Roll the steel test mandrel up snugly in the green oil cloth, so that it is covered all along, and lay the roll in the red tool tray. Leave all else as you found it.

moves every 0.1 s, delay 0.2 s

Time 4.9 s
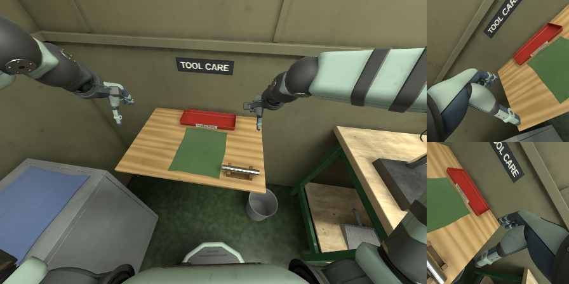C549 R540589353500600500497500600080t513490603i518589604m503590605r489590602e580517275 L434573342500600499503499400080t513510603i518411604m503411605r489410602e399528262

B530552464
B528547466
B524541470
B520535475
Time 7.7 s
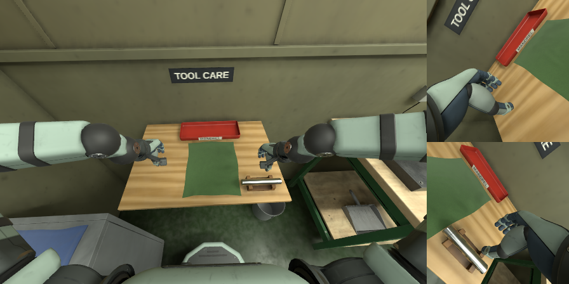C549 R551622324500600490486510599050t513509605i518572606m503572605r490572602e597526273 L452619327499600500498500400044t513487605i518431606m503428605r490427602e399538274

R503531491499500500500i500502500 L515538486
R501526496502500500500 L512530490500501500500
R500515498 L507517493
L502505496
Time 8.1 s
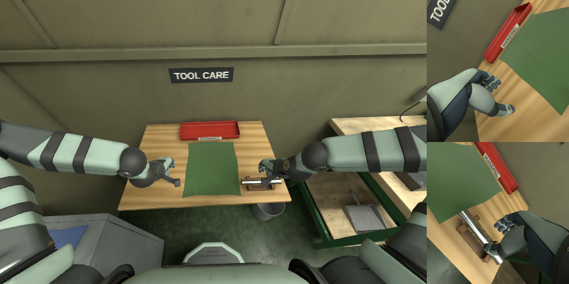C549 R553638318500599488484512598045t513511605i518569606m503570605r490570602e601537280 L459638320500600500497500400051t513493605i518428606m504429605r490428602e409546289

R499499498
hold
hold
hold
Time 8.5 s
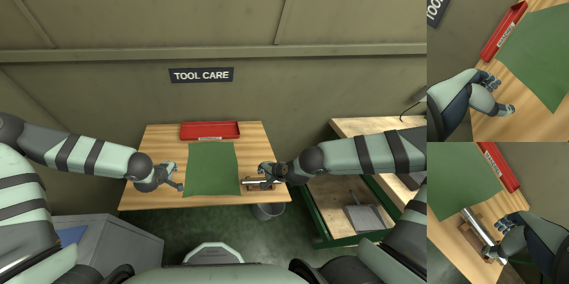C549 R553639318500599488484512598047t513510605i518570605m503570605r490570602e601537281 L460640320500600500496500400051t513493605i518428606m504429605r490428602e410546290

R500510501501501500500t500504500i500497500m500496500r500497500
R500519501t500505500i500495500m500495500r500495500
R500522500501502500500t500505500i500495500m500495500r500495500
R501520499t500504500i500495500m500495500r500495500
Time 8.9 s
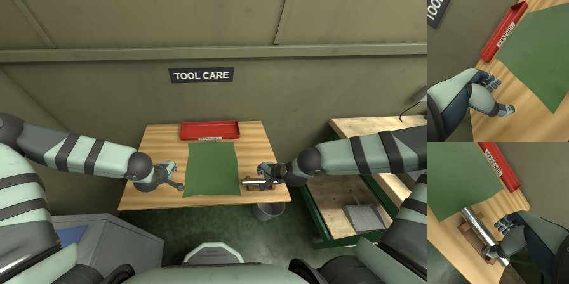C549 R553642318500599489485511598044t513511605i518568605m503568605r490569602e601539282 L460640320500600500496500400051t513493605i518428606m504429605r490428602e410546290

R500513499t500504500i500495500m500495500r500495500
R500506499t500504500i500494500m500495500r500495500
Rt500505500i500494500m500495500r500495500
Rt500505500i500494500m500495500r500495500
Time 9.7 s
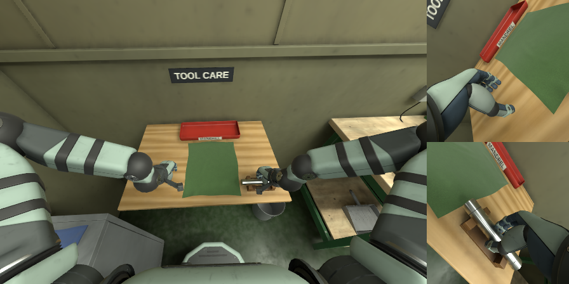C549 R553650318500599490486510599024t513522605i518559606m503558605r490557603e600545287 L460640320500600500496500400051t513493605i518428606m504429605r490428602e410546290

Rt501519494i500485496m500492498r500496498
Rt502526490i499481494m500489497r500494498
Rm500491497r500495499
hold
hold
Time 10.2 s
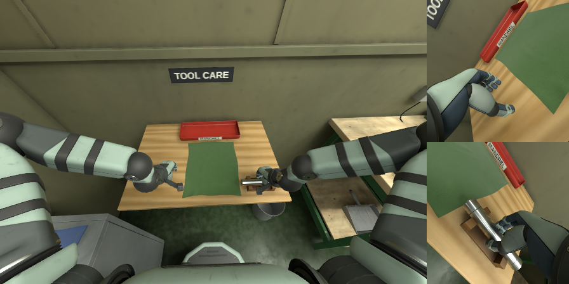C549 R553650318500599490486510599020t513523604i518557605m503556605r489556602e600545287 L460640319500600500496500400051t513493605i518428606m504429605r490428602e410546290

R500497498
R499494499
R499485500
R497476500
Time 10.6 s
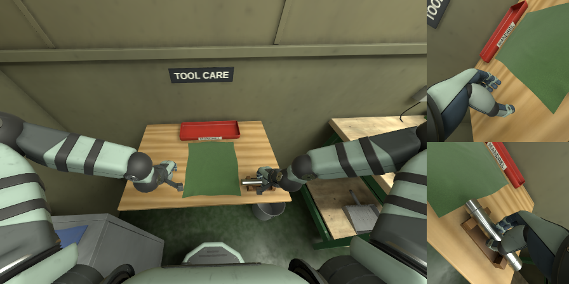C549 R553650318500599489486511598020t513524604i517557605m503556605r489555602e600545287 L460640319500600500496500400051t513493605i518428606m504429605r490428602e410546290

R493471500
R488469502
R480475505502500500500
R473484506504500500500
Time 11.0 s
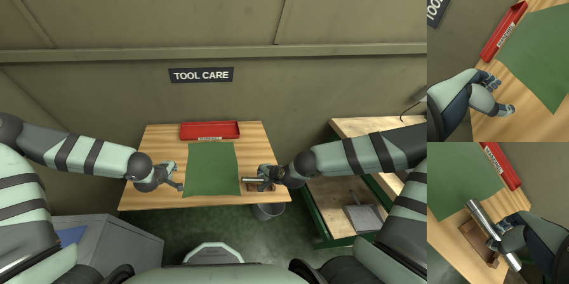C549 R551642318500599489486510599020t513524604i517557605m503556605r489555602e598539284 L460640319500600500496500400051t513493605i518428606m504429605r490428602e410546290

R468493507e464494519
R467497508502500500500
R466499507502500500500
R467500506502500500500t500525490r501495498
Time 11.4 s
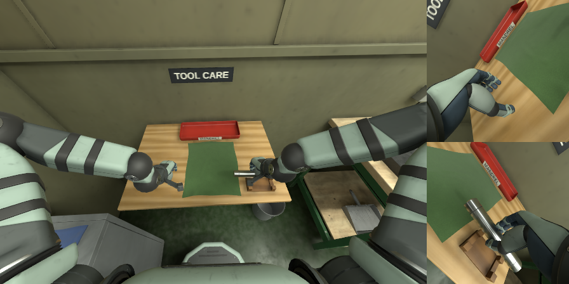C549 R539636322500600493486507599020t513524604i517557605m503556605r489555602e583532290 L460640320500600500496500400051t513493605i518428606m504429605r490428602e410546290

R467500506
R468499507502500500500
R467499507
R468500507
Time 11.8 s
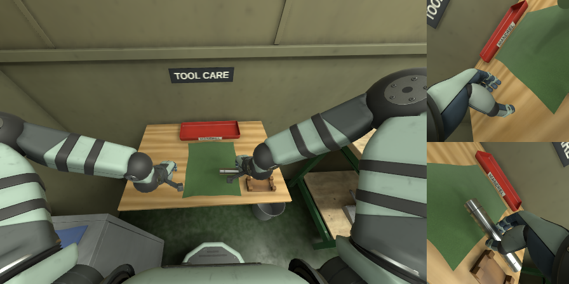C549 R525638325500600495486505599020t513523604i517557605m503556605r489555602e565532296 L460640319500600500496500400051t513493605i518428606m504429605r490428602e410546290

R468500507501500500500
R468500507502500501500
R470505506502500501500
R474511505502500500500
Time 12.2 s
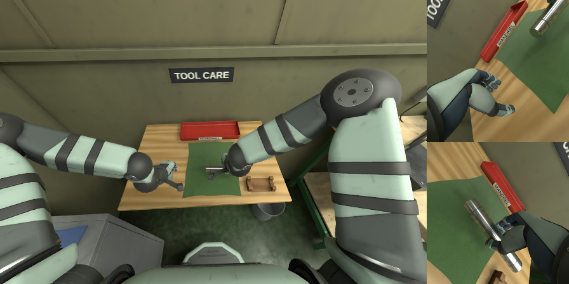C549 R513639328500600496486504599020t513523604i517557605m503556605r489555602e555534298 L460640319500600500496500400051t513493605i518428606m504429605r490428602e411546290

R480517504502500500500r500497499
R487520502502500500500e484523509
R494518500502500500500
R498514500
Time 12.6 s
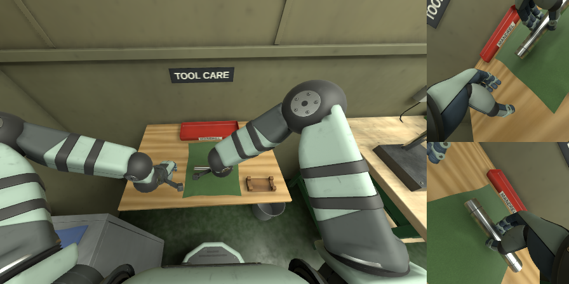C549 R500646331500600499486501599020t513523604i517557605m503556605r489555602e541543301 L460640319500600500496500400051t513493605i518428606m504429605r490428602e411546290

R500510500
R501507498
R501503498
Rt499525490r501496499
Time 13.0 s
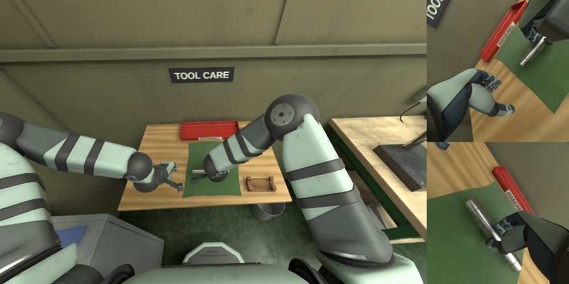C550 R499653332500600500486500599020t513523604i517557605m503556605r489555602e539547303 L460640319500600500496500400051t513493605i518428606m504429605r490428602e411546290

hold
hold
hold
hold
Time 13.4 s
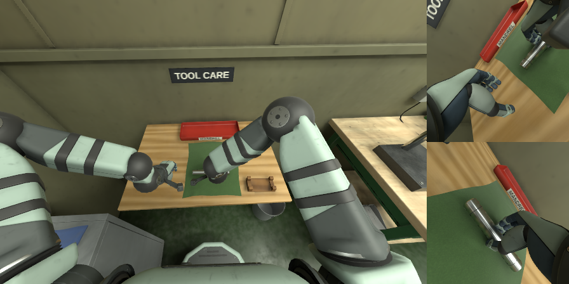C549 R499654332500600500486500599020t512523604i517557605m503556605r490555602e538549303 L460640319500600500496500400051t513493605i518428606m504429605r490428602e411546290

R502496498
hold
hold
hold
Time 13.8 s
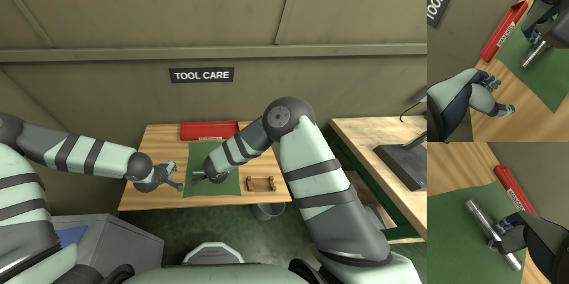C549 R499654331500600500486500599020t512523604i517557605m503556605r490555602e539548303 L460640319500600500496500400051t513493605i518428606m504429605r490428602e411546290

R501498498t500513496i500492498m501496499r500498499
R501497498t501500500i500499500m500499500r500499500
R501496499t500499500i500501500m500501500r500501500
R501493499 L502500498
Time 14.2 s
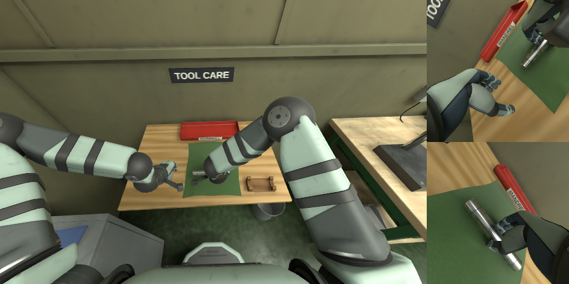C549 R499654331500600500487500599022t513522605i517557606m503556606r489556602e539548303 L460640319500600500496500400051t513493605i518428606m504429605r490428602e411546290

R501484498t499501500i500501500m500501500r500502500 L506503497
R503476497t499501500m500501500r500502500 L510505496
R510476493500500500500t500496500i500504500m500505500r500505500 L512506496501500500500
R519480488501501500500t500492500i500507500m500508500r500508500 L512506496
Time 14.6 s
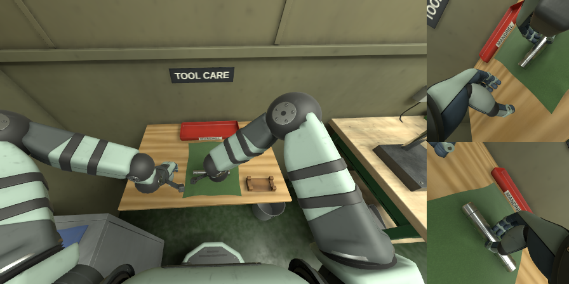C549 R499649332500600500487500599024t512521605i517559606m503557606r489557602e540546302 L462641319500600500496500400051t513493605i518428606m504429605r490428602e412546291

R527489483t500490500i500510500m500510500r500510500 L512507495501500500500
R532497481501501500500t500489500i501510500m500510500r500511500 L512507495502500500500e519507512
R534500480501501500500 L512507495e520507511
R534501480502501500500 L512507495501500500500e521506510
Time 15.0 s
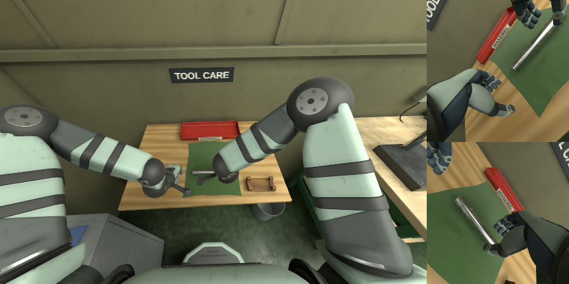C549 R510643325500600502488498599044t512511605i517569606m503568606r489568602e547537299 L467645317500600502496502400051t513493605i518428606m504429605r490428602e422548297

R533503479501501501500 L512507495501500500500e522505509
R531505481500501500500 L511506495501500500500e521506508
R521512487500501500500 L511506495501500500500e521506507
R510518493501500500500 L510506495501500500500e520507507
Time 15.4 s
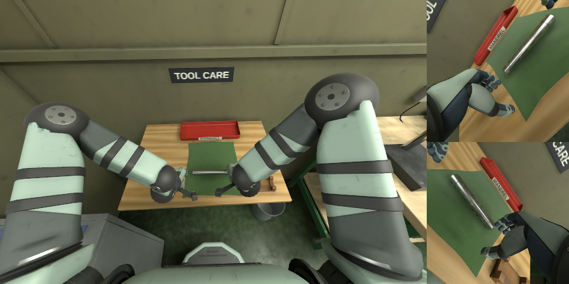C549 R522643318499600503489497599052t512507605i518572606m503571606r489572602e552536299 L471647316500600503496503400051t513493605i518428606m504429605r490428602e429550301

R502513497 L506504497e512506504
hold
R499500498
hold
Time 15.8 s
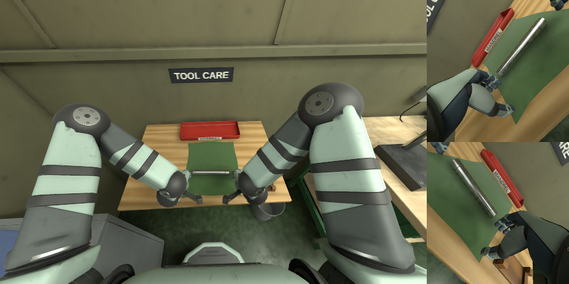C549 R526649316499600504490496599052t512507605i518572606m503572606r489572602e553541302 L474650315500600504496504400051t513493605i518428606m504429605r490428602e437552303

R500500499 L500500498
R501506501 L500507499
R501512502 L499514500
R500513501 L499514501
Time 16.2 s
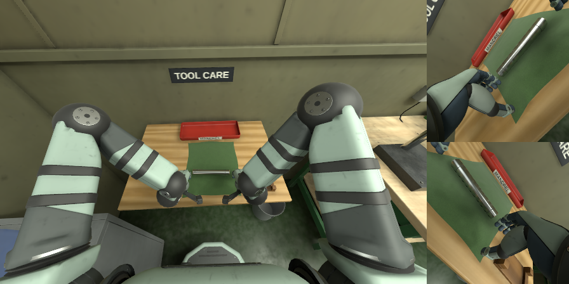C549 R526650316499600504489496599052t512507605i518572606m503572606r489572602e553542303 L474651315500600504496504400051t513493605i518428606m504429605r490428602e437553304

R499510499 L499510499
R500506498 L500506498
R500504498 L500507498
Rt501500500
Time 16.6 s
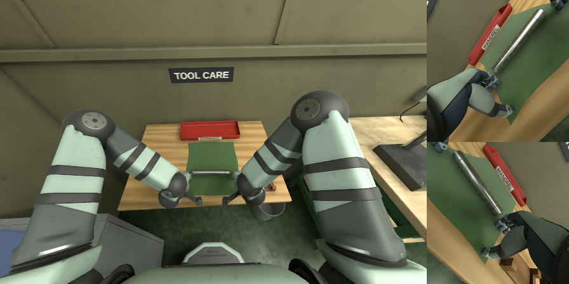C549 R526654317499600504490496599052t512507605i518572606m503572606r489572602e552546305 L474654316500600504496504400052t512493604i518428606m504429605r490428602e437557305

L499507499
hold
hold
R500503501t501501500m501498500r500498500 L499504500t501498500m500502500r500502500
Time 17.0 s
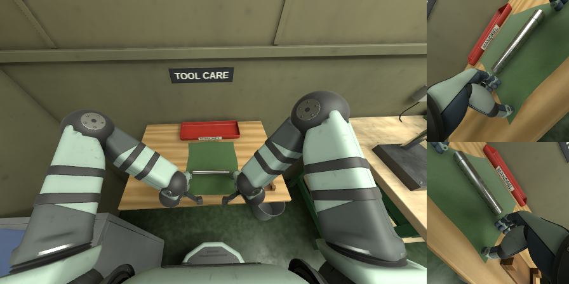C549 R526654317499600504489496599051t512508604i518572606m503572606r489572602e553547306 L474655316500600503496503400051t512493604i518428606m504429605r490428602e436557305

R500502502t501505500i500497500m501495500r500495500 L499502501t501495500i500504500m500505500r500505500
R501502503t501505500m500495500 L499502503502500500500m500505500r500505500
R501502504i500496499m500495499r500495500 L499502504m500505500r500505500
R500502504i500496499m500494499r500495500 L499502503t501494500i500504500m500505500r500505500
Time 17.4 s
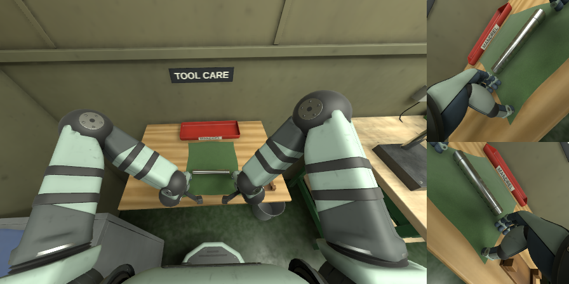C549 R526654318499600503489497599049t512507604i518570606m504568606r489568602e554546305 L474654317500600503496503400048t512493604i518431606m504433605r490432602e436557305

R500502504t501506500i500495500m500495500r500495500 L499502503i500505500m500505500r500505500
R500502503i500495500m500496500r500495500 L499502503i500505500m500505500r500505500
R501502503t501506500i500495500m500496500r500495500 L500502504t500494501i500506500m500505500r500505500
R501502504i500495500m500495500r500495500 L500502504i500506500m500505500r500505500
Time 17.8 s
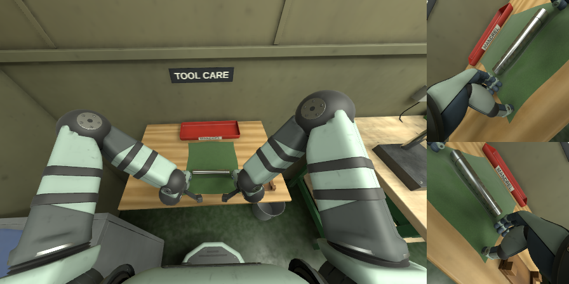C549 R526654319499600503490497599042t512509604i518565605m503562605r489563602e555546305 L474654318500600504496504400041t512491604i518435606m504438605r490437602e435557305

R500502504t500506500i500496500r500495500 L499502503t501494500i500507500m500505500r500505500
R500502504i500496500m500496500r500495500 L499503503i500507500m500505500r500505500
R500502503t500506500i500496500m500495500r500495500 L499503503t501494500i500507500m500505500r500505500
R501502503t501506500i500496500r500494500 L500502503t500494500i500507500m500505500r500505500
